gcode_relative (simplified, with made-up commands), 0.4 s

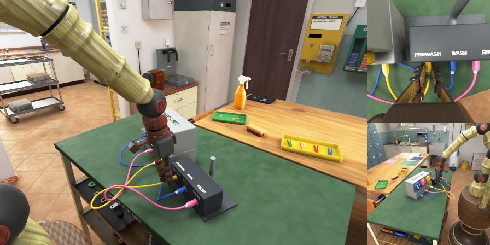R 458 10 54, 15 -2 -99, -17 -99 0, 14. Base. Camera 130 -455 531, 58 69 -43, 76 -64 1

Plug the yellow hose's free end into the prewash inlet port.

G91 G1 X-0.8 Y0.0 Z0.4 A0.0 B0.0 C0.0 S28.5
M100 (base) -0.3 0.0 0.0
